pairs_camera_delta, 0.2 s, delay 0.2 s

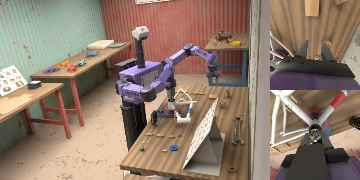R 280 43 1970, 13 92 36, -60 37 -71, 43. L 621 -41 2029, 13 93 36, 85 9 -53, 46. Base. Camera 933, -13 -93 -35

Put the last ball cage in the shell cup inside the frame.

R: position x=+1 y=+21 z=+8 grip=-10 | L: position x=+0 y=+0 z=+0 rotation rx=-0.1 ry=+0.0 rz=+0.1 | base forward=+0 left=+0 turn_left=+0.0
